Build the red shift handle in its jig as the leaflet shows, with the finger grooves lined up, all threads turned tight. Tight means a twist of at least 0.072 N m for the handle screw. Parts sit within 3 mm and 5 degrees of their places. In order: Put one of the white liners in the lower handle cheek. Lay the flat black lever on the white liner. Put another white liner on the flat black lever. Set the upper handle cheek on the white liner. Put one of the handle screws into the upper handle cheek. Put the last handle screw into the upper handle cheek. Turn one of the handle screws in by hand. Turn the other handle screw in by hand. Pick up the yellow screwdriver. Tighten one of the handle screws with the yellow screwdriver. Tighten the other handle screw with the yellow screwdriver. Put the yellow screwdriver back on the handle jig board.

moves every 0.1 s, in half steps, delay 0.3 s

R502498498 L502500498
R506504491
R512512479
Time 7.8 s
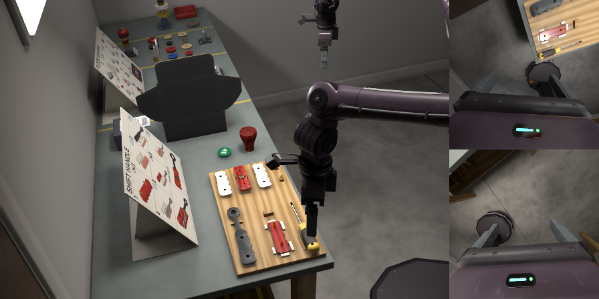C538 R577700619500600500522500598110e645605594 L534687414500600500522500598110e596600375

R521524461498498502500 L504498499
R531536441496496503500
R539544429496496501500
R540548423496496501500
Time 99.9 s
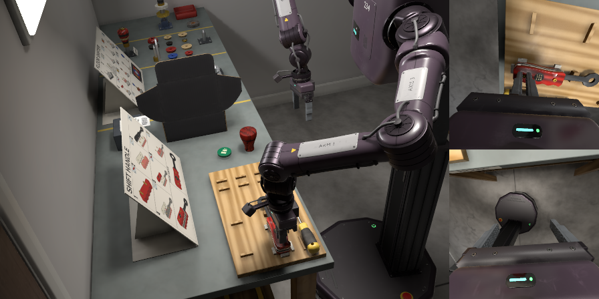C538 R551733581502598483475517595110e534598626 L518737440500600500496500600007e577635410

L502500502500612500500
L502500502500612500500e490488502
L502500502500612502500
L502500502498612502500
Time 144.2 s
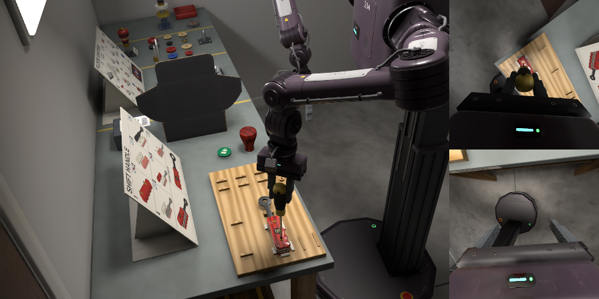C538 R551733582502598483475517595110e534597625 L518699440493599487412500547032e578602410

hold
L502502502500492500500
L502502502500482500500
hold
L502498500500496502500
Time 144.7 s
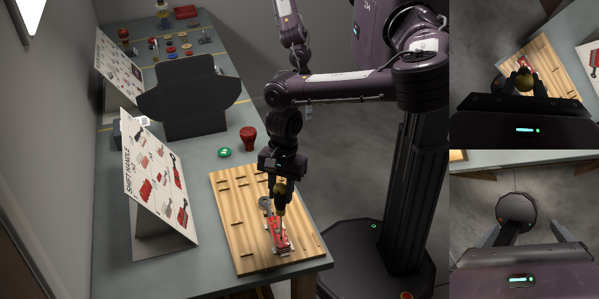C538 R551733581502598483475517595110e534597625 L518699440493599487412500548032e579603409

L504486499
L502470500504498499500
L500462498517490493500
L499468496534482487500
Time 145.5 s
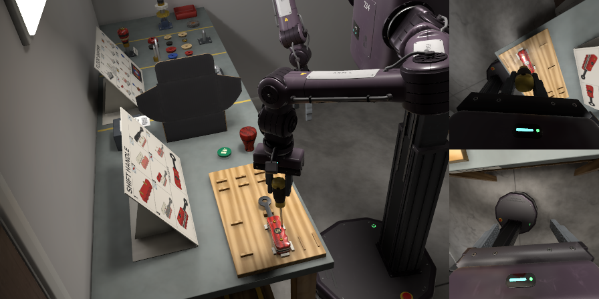C538 R551733582502598482475517595110e534597625 L518693439503599512404499529032e584605407

L544562508568468495500
L550568515567470499500
L549566519557474501500
L541560523545478503500
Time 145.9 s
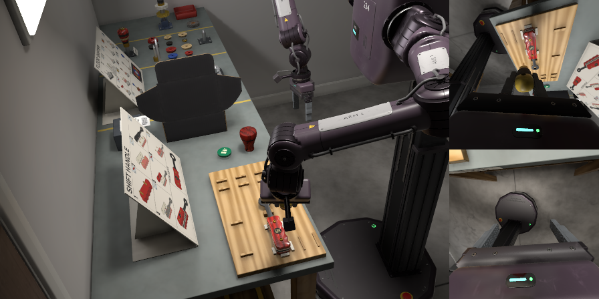C538 R551733581502598483475517595110e534597625 L523704438502580560400499504032e591615404

L537556523540482504500
L528550517531488504500
L517542513523492504500
L513540512519494502500
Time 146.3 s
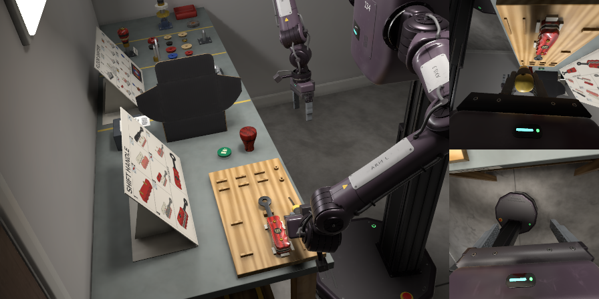C538 R551733581502598483475517595110e534597625 L532719442488551585401499487032e596623403

L513538512519496502500
L512538510519496504500
L510544508519496504500
L507550505519498504500
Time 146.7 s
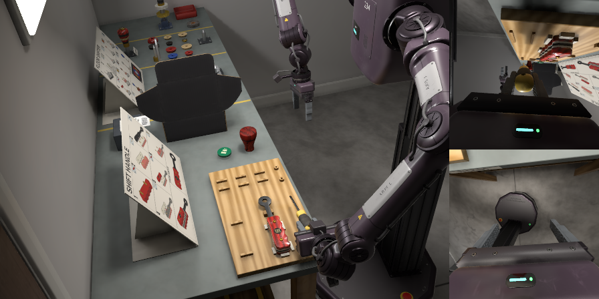C538 R551733581502598483475517595110e534597625 L535728443483536592402500482032e593632405

L507554505519498502500
L507542505511498502500
L505524503
L502508502500500500500
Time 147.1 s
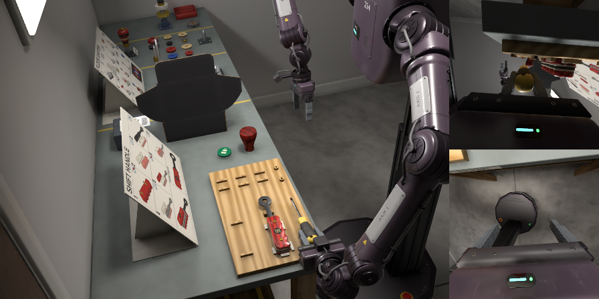C538 R551733581502598483475517595110e534597625 L536739444481522596402500480032e591651412

hold
hold
hold
hold
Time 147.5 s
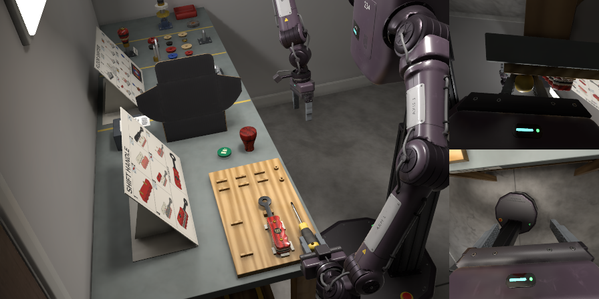C538 R551733581502598483475517595110e534597625 L537742444480520596402500480032e591655414

L501498504500500500523
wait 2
L502498502
hold
L502498502
L504492497
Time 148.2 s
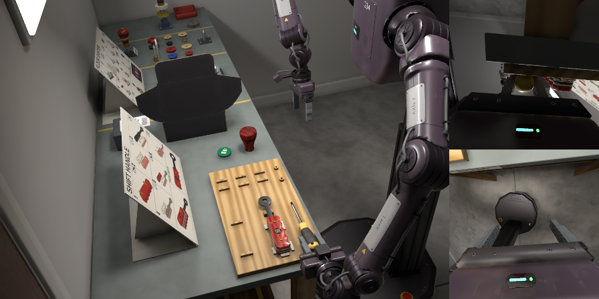C538 R551733581502598483475517595110e534597625 L537742444480520596402500480043e591655414

L504482489
L508462476
L511438461
L510420457
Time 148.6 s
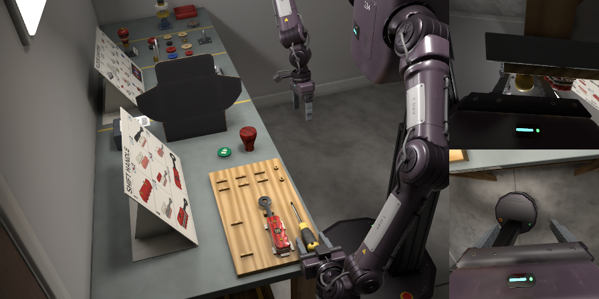C538 R551733581502598483475517595110e534597625 L537742444480520596402500480055e591655414

L510410466
L508416478
L506440489
L503466495
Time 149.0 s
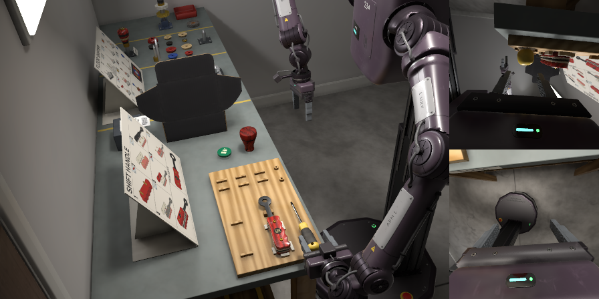C538 R551733581502598483475517595110e534597625 L538727435480520596402500480055e597641407

L502484500
hold
hold
hold
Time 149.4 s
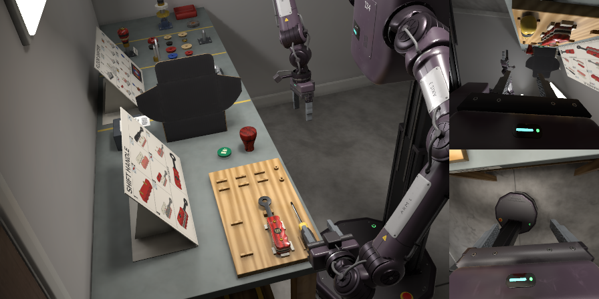C538 R551733581502598483475517595110e534597625 L539717432480520596402500480055e599634405

hold
hold
hold
hold
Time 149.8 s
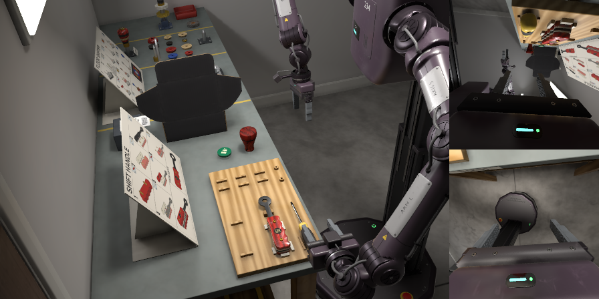C538 R551733581502598483475517595110e534597625 L539716432480520596402500480055e600634404

hold
hold
hold
hold
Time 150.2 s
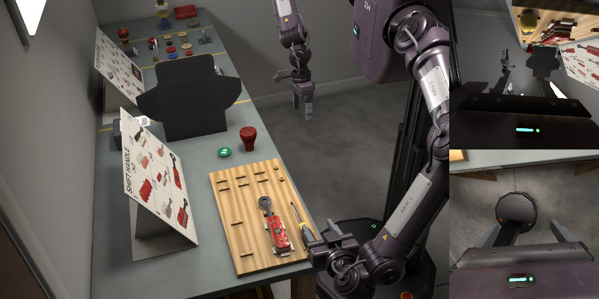C538 R551733581502598483475517595110e534597625 L539716432480520596402500480055e600634404

done
